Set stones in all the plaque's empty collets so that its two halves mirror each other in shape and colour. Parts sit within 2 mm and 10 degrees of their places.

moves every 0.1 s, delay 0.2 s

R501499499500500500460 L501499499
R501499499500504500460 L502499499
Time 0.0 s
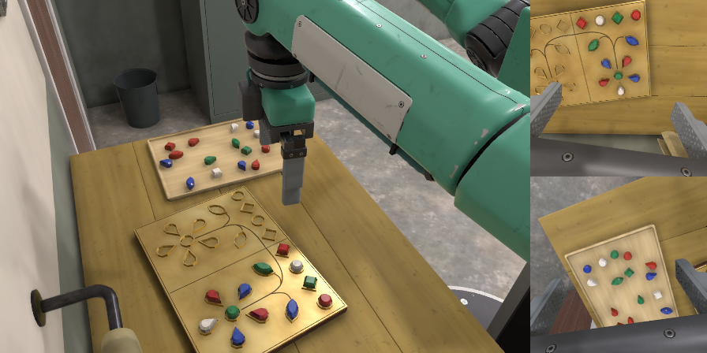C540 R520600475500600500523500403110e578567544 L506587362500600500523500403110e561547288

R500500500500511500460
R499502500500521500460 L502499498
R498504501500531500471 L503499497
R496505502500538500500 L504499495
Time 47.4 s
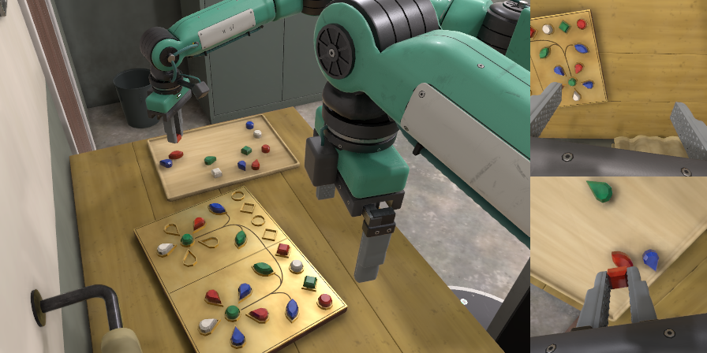C540 R452647461499600500466500406018e531577507 L523587334500600500523500403110e579550262

R541499451500498499500
R541500451500497499500
R540499451
R540499452499498500500
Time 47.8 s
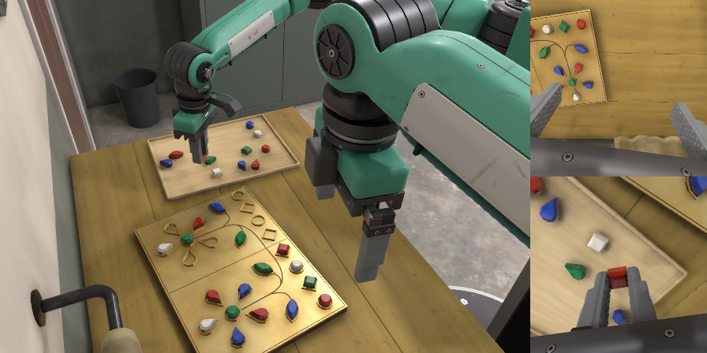C540 R469646440500600500469500405018e532573507 L523587334500600500523500403110e579550262

R540499453500497500500e489496480
R540499452500497499500e487495475
R539499453500498499500e487495473
R538501455499498500500e487498471
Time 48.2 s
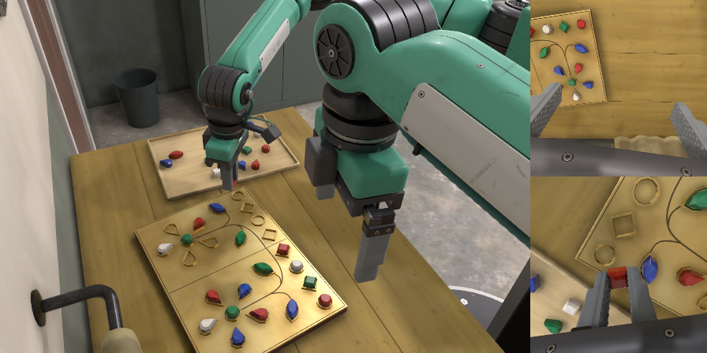C540 R486646419499600501473500404018e528572501 L523587334500600500523500403110e579550262

R533506462499498500500
R525511471500498499500
R515513483
R507512492
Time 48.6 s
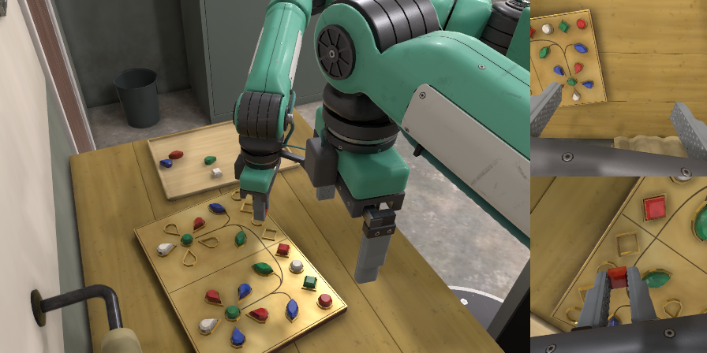C540 R501648400499600500476500403018e523570489 L523587334500600500523500403110e579550262

R503507498
hold
hold
hold
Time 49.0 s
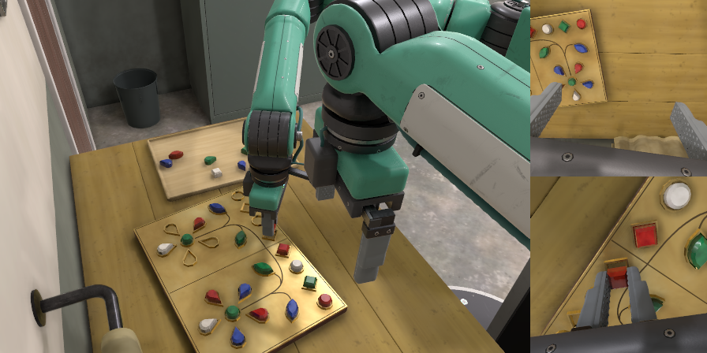C540 R504653397500600500476500403018e521573485 L523587334500600500523500403110e579550262

hold
hold
R500499501
hold
R501500501
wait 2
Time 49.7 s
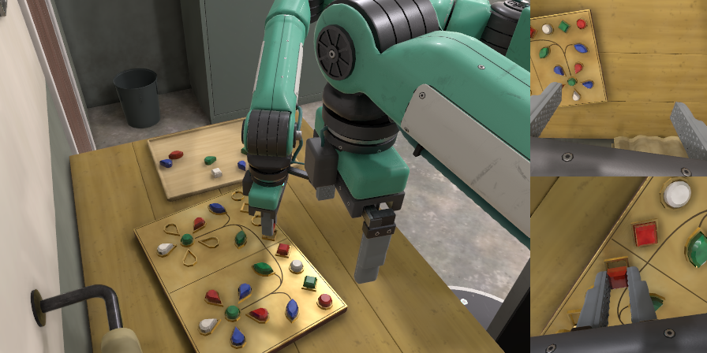C540 R504653397500600500476500403018e521573485 L523587334500600500523500403110e579550262

R501501500
R501503500
R501505501
R501505501
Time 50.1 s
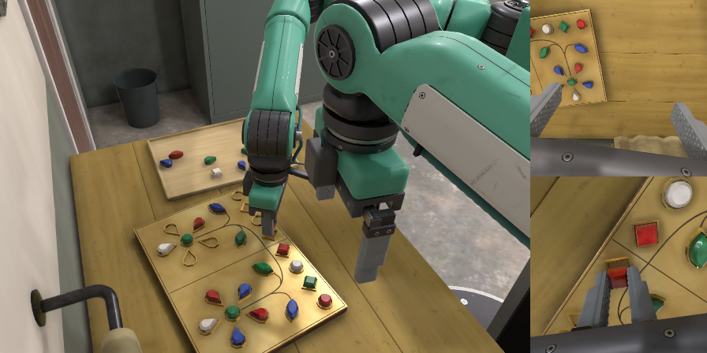C540 R504653397500600500476500403018e521573485 L523587334500600500523500403110e579550262

R502505500
R502504500
R501503500
R500501500500500501510
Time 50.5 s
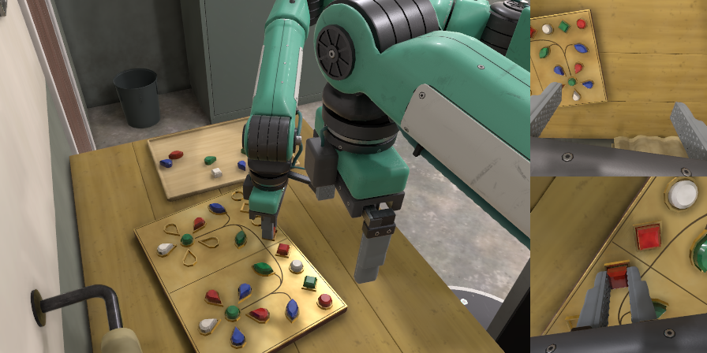C540 R504656397500600500476500403018e521575485 L523587334500600500523500403110e579550262

hold
hold
hold
hold
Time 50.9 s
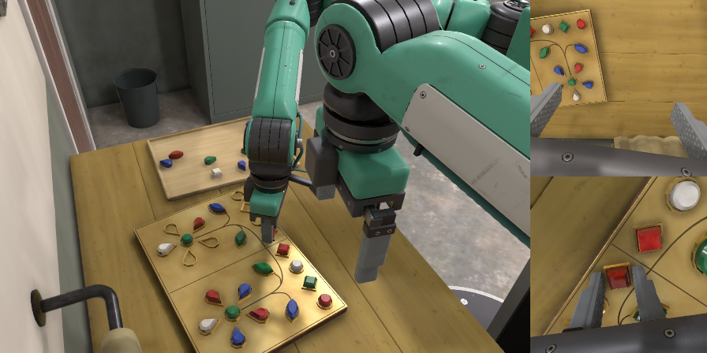C540 R504657397500600500476500403028e520575485 L523587334500600500523500403110e579550262

hold
R501492502
R501484505
R500477516
R499475531e513486528
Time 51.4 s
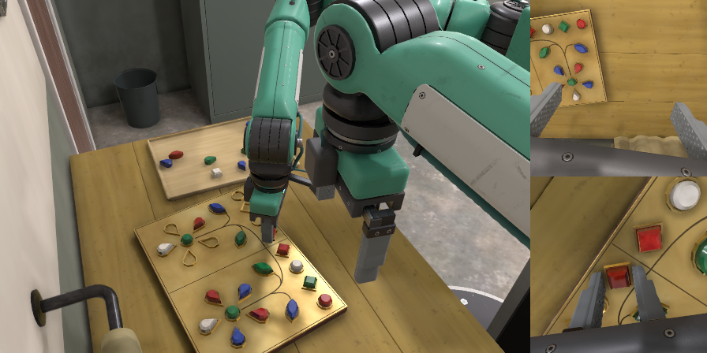C540 R504656398499600500476500403028e521575485 L523587334500600500523500403110e579550262

R497482547500501500500
R496492558
R495498564500502499500
R495499564
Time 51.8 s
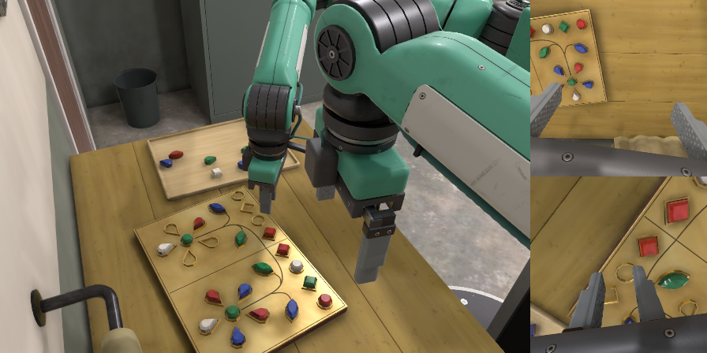C540 R503646410499600500476500403028e527570498 L523587334500600500523500403110e579550262

R495499565500502500500e536504545
R496499564
R496499563501502500500
R495499563501502500500
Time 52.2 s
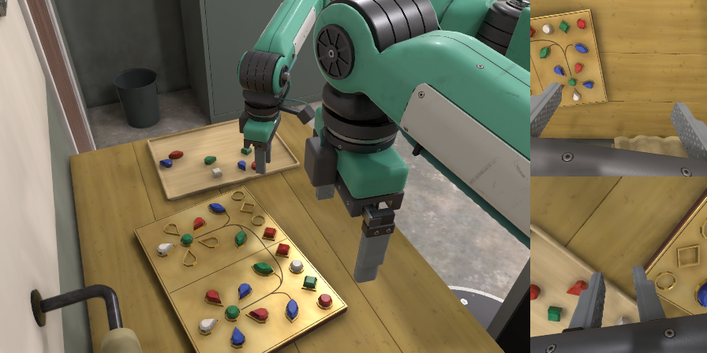C540 R500646439500600499473499404028e542572520 L523587334500600500523500403110e579550262

R495500563500502500500
R496503560500502500500e532507522
R497512548
R498519535501501501500
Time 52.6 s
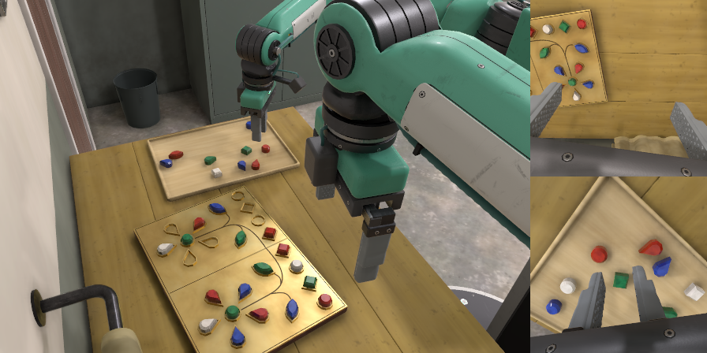C540 R498646467500600499471499404028e560577536 L523587334500600500523500403110e579550262

R499519519
R500514507
R501507501
hold
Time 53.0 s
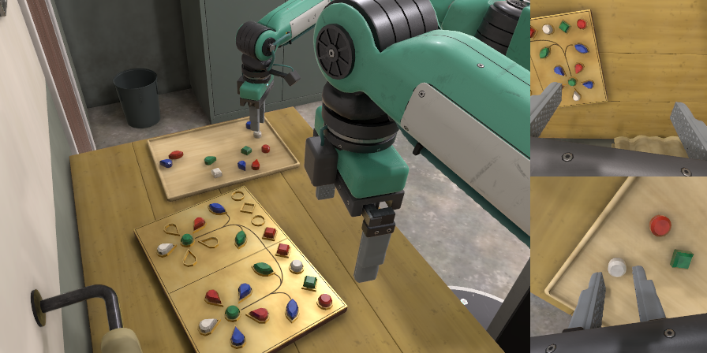C540 R497654484499600499469499405028e568580541 L523587334500600500523500403110e579550262

hold
hold
hold
hold
R501499498
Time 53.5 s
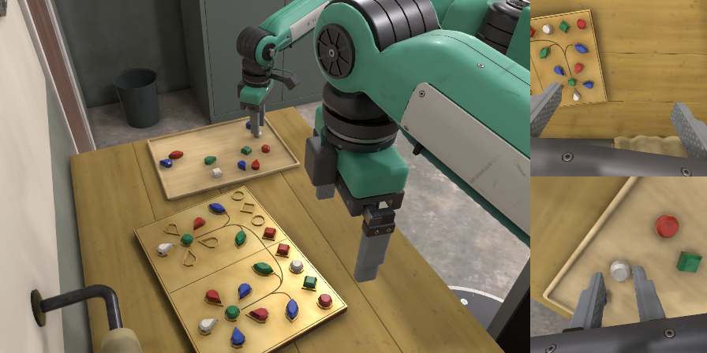C540 R497656484499600500469499405028e568580541 L523587334500600500523500403110e579550262

hold
R501498498
R501498499
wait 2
R501502500
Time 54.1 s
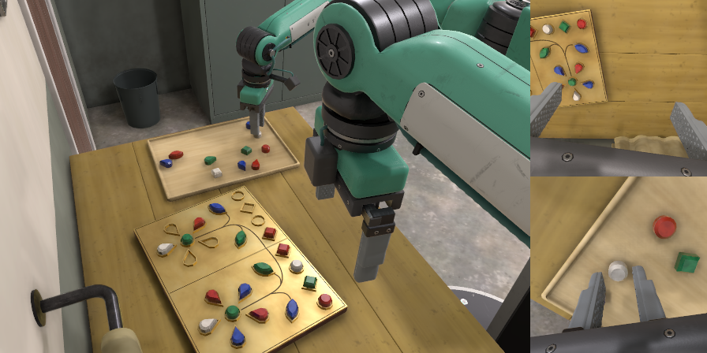C540 R497656484499600500469499405028e568580541 L523587334500600500523500403110e579550262

R501505500
R501506499
R501506499500499500497
R501505500
R501502500500500500497
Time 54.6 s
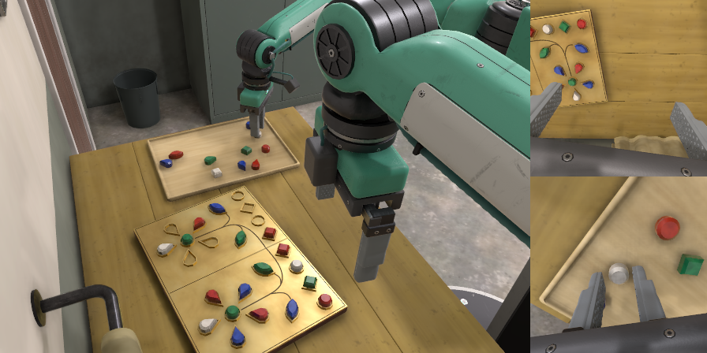C540 R497658484499600500469499405028e567581541 L523587334500600500523500403110e579550262

hold
R501498499500500500497
hold
R501499499500500500497
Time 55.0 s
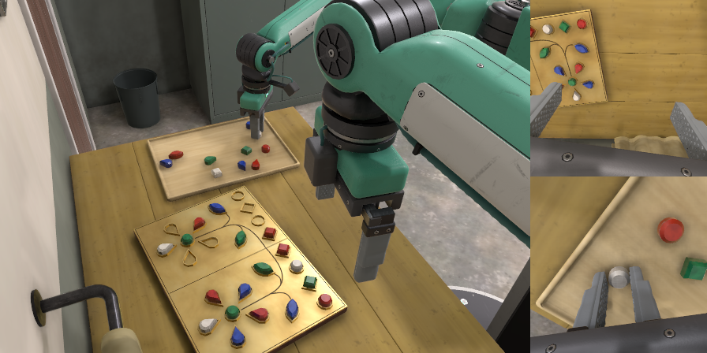C540 R497660484500600500470499405023e567581541 L523587334500600500523500403110e579550262

hold
hold
R501492499501500500496
R501484497501500500509
R501475490500501500500
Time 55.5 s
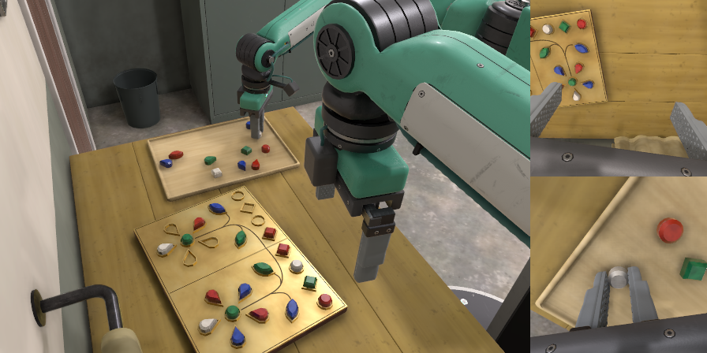C540 R497659484500600500470500405020e567581540 L523587334500600500523500403110e579550262

R502471481
R502475465500501500500e481487488
R502483450500502500500
R501491442500503500500
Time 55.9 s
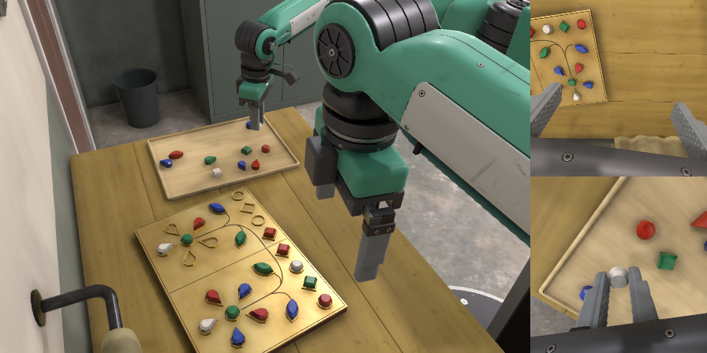C540 R497649478500600500468500405020e566579540 L523587334500600500523500403110e579550262

R502498440500503500500
R502499440500503500500
R503499440499503500500e463492464
R503499440499502500500e464490460
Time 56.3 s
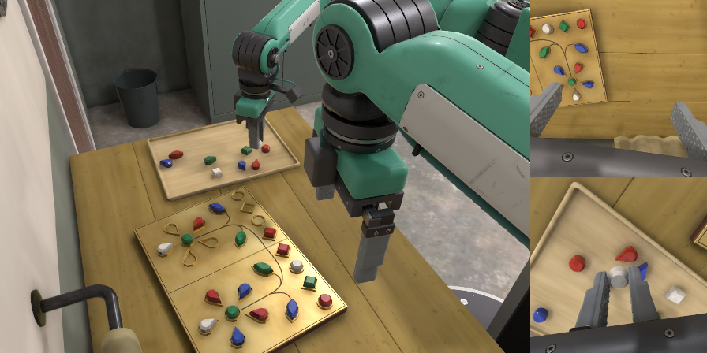C540 R497646452500600501465501406020e551574529 L523587334500600500523500403110e579550262

R502499441500502501500
R502500441500503500500
R502502444499503500500
R502506454499502500500
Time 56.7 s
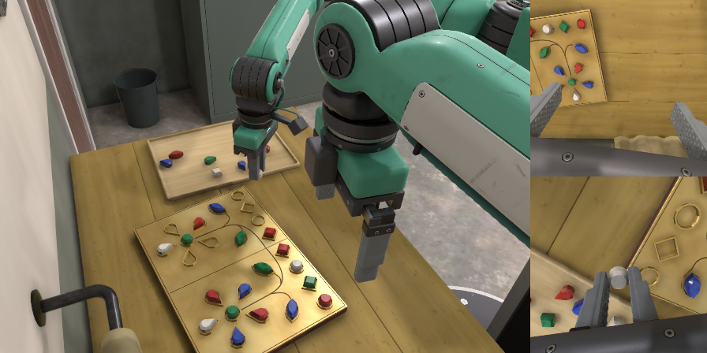C540 R498646426500600501461500408020e535571512 L523587334500600500523500403110e579550262

R502511466500502501500
R502512480e489505478
R501511491e495502490
R501506498499500500500
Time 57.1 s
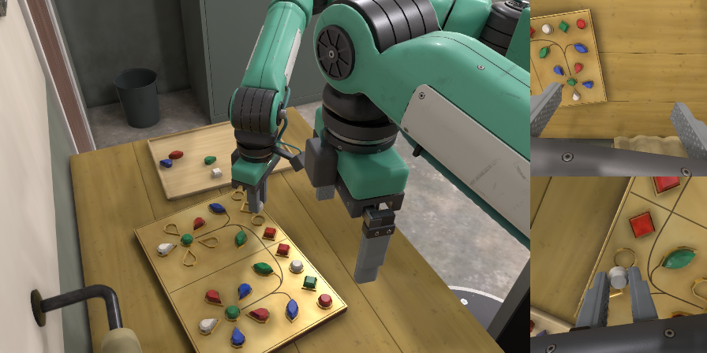C540 R498650408500600501458501409020e525572495 L523587334500600500523500403110e579550262

hold
hold
hold
hold
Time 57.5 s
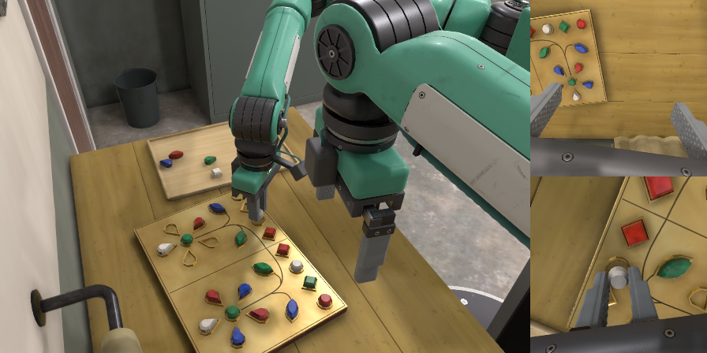C540 R498652406500600500457500409020e524572492 L523587334500600500523500403110e579550262

R501500500
hold
R501500501
R501500501
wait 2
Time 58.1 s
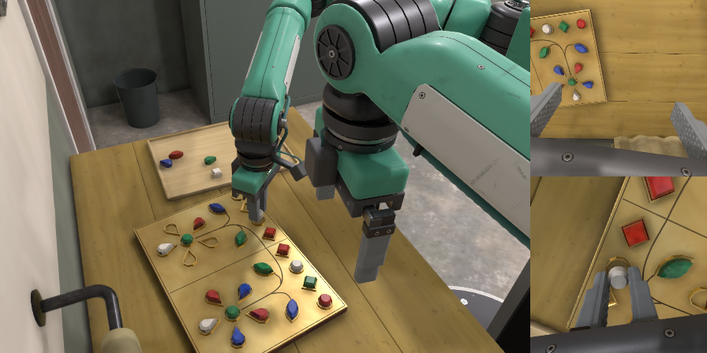C540 R498653407500600500457500409020e524573492 L523587334500600500523500403110e579550262

R501501500
R501503500
R501505500
R501505499
R501504499
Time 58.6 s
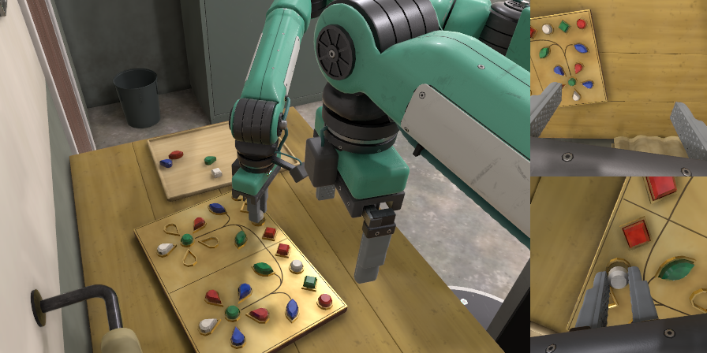C540 R498654407500600500457500409020e524573492 L523587334500600500523500403110e579550262

R501503500
R501502500
R501502500500501500510
hold
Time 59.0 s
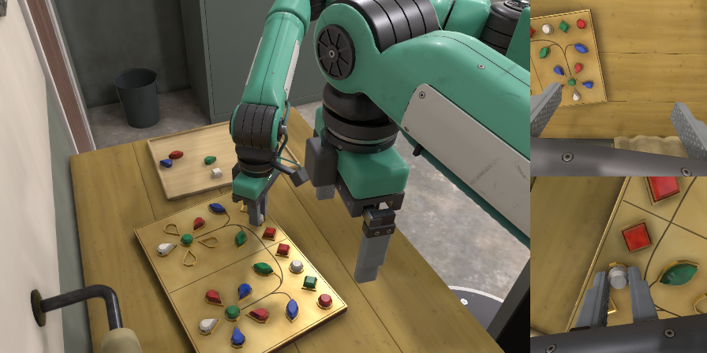C540 R498656406500600500458500409020e523574492 L523587334500600500523500403110e579550262

hold
hold
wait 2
R501493502
R501484505
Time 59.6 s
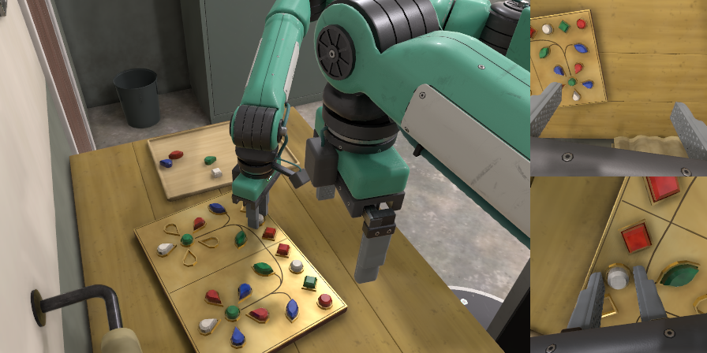C540 R498656406500600500457500410030e523575492 L523587334500600500523500403110e579550262

R499477517
R496475533500502500497
R494483550500504500500
R493492561500505500500e528500545
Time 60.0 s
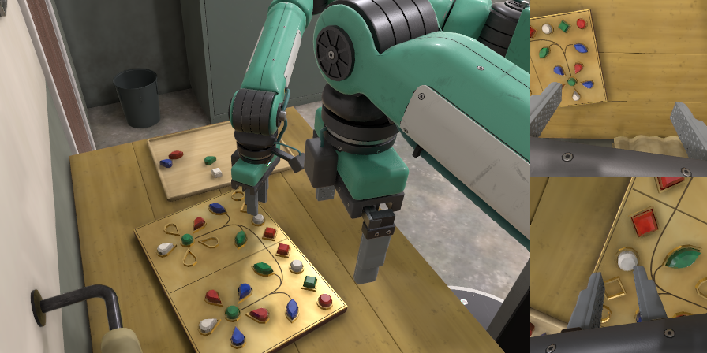C540 R498649412500600500456500410030e525572496 L523587334500600500523500403110e579550262

R492498565500506500500e531502544
R492499564500506500500e532503540
R493500563501506500500
R493503561501506500500
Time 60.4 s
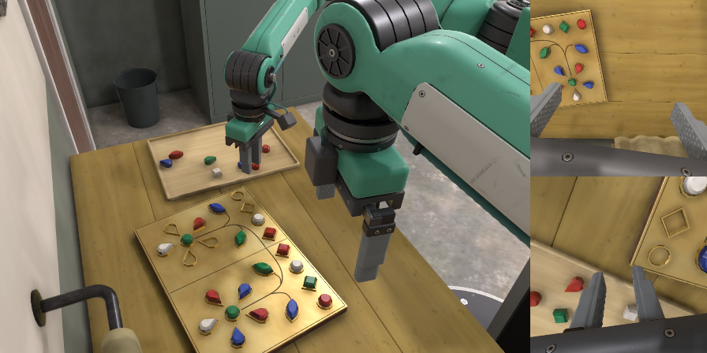C540 R494646438500600499449499414027e538572515 L523587334500600500523500403110e579550262

R494511551501506500500
R496519539501505500500
R498519521
R499515507500501500500
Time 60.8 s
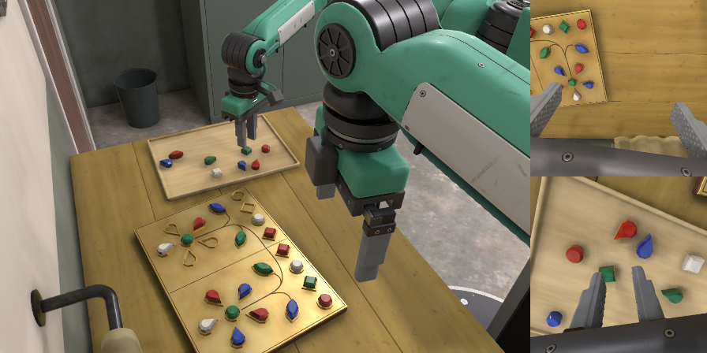C540 R491650463500600500442500419027e551575530 L523587334500600500523500403110e579550262

R500508501
hold
R502498499
R502498499
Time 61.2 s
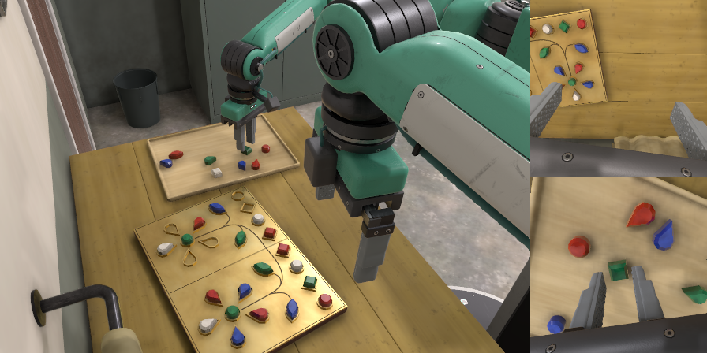C540 R490656467500600499440500420027e553578531 L523587334500600500523500403110e579550262

hold
hold
R501498499
R501498498
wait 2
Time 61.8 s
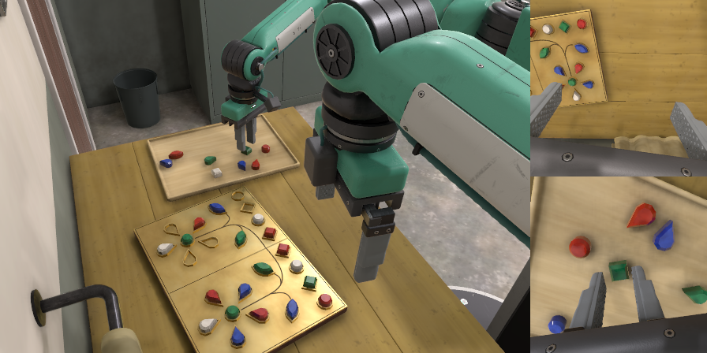C540 R490656467500600500440500420027e554578531 L523587334500600500523500403110e579550262

hold
R501501500
R501504500
R501507500
R501507500500500500497
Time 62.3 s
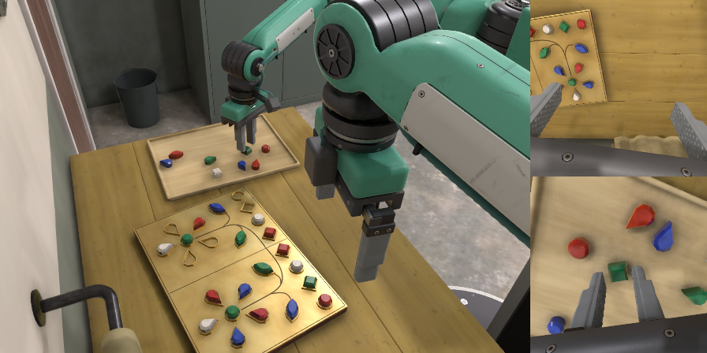C540 R490656467500600500440500420027e553578531 L523587334500600500523500403110e579550262

R501504500
R502501499
R502500499500500501497
hold
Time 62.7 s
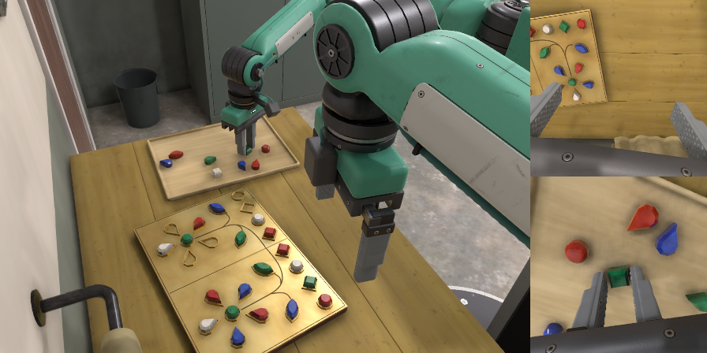C540 R490659467500600500440500420024e553579531 L523587334500600500523500403110e579550262

R501499500501500500497
hold
R501499499500500500497
hold
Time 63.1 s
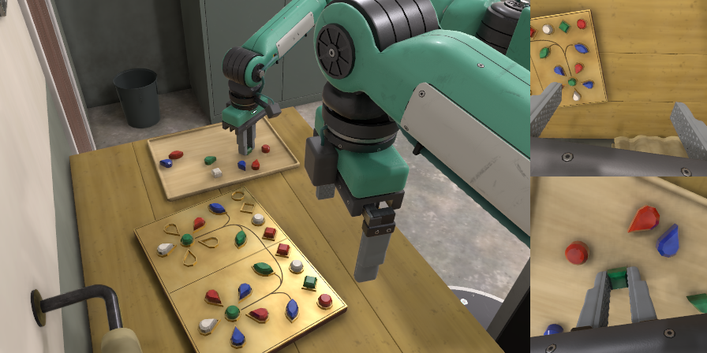C540 R490659467500600500440500420019e553579531 L523587334500600500523500403110e579550262

R501499500
R501499500500500500496
R501499500500500500509
R501498499e497495497
R501492499e498495498
R501485497e499496499
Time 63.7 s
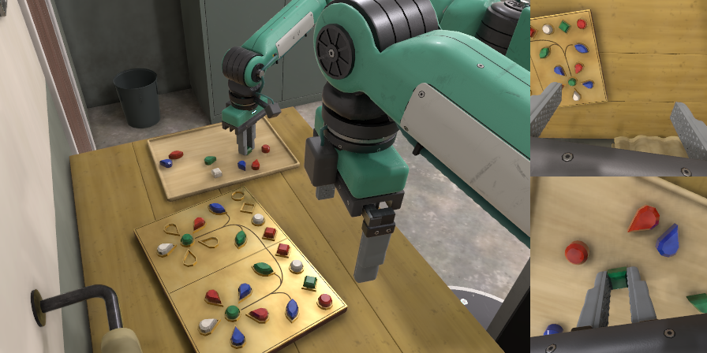C540 R490659467500600500440500420018e553579531 L523587334500600500523500403110e579550262

R502476490500498500500
R502470480500495500500
R502474464500492500500
R503484449500490500500
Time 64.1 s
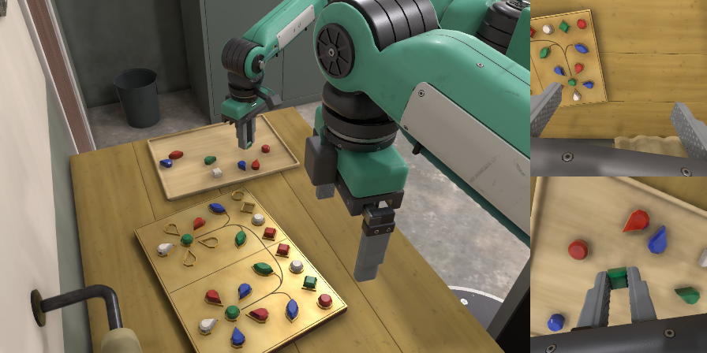C540 R491652464500600500442500418018e553577531 L523587335500600500523500403110e579550262

R504492442500488500500e467489466
R505498440500487500500
R504499441500488500500
R504501444500488500500
